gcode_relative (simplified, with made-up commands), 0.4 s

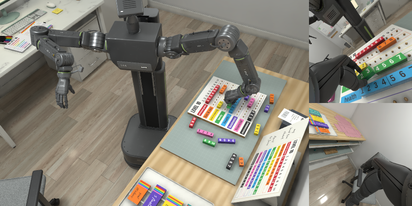R 421 -259 1083, 0 0 -100, 100 0 0, 81, tips 13 -10 103, 18 89 104, 3 90 105, -11 90 102, -24 88 86. L 155 538 894, 0 0 -100, 14 99 0, 7, tips 13 -26 104, 13 -55 105, 5 -37 59, -8 -30 54, -18 -33 48. Base. Camera 1250 435 2099, -64 -19 -75, -21 97 -8

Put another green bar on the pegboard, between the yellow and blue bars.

T1 G91 G1 X0.0 Y-0.3 Z-0.1
T2 G91 G1 X-1.1 Y-7.2 Z-2.3 A0.3 B-0.2 C-6.8 S0.0
